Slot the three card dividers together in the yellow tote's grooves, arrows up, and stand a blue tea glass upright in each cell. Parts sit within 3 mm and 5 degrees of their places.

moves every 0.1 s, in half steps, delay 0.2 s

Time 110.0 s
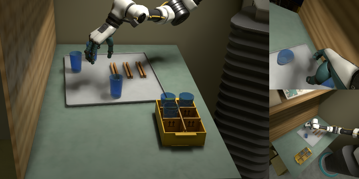C530 R469655586492599509421499438070t515505624i524589626m506590625r490540566l478539560e552622647

R426498582508500509500
R426500582510500510500
R430506580511498508500
R442514566508498506500
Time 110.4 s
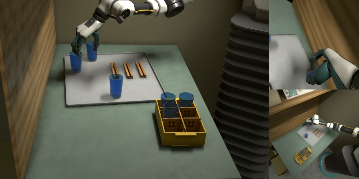C530 R455655600488598515422500438070t515505624i524589626m506590625r490540566l478539560e548617651

R456520552506500505500
R478514529
hold
hold
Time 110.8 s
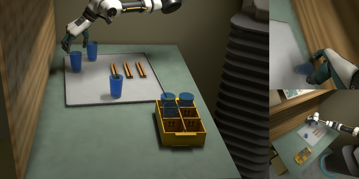C530 R444658613484597520422500437070t515505624i524589626m506590625r490540566l478539560e545612649

hold
hold
hold
R504508501
R506522502t500505500i500496500m500495500
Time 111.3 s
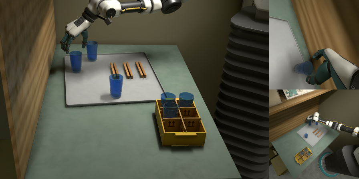C530 R443659613484597520422500437070t515505624i524589626m506590625r490540566l478539560e545612648

R506530502
R506530499t500505500i500496500m500495500
R504522501t500504500i500496500m500495500
R504512501t500504500i500495500m500495500
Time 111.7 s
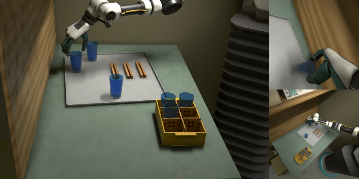C530 R444663614484597520422500437063t515508624i524586626m506586625r490540566l478539560e545613647

R504504501t500504500i500495500m500495500
R504502501t500504500i500495500m500495500
Rt500504500i500495500m500495500
Rt500504500i500495500m500495500
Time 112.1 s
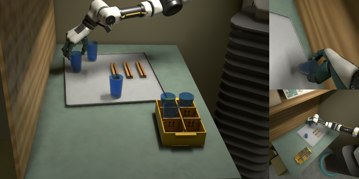C530 R444667614484597520422500437053t515512624i524580626m506580625r490540566l478539560e546613645

Rt500499500i500494500m500501500
Rt500503500i499499500m500499500
Rt500509499i499498499m500497499r500500498l501500498
Rt501514499i499496499m500494499r500500497
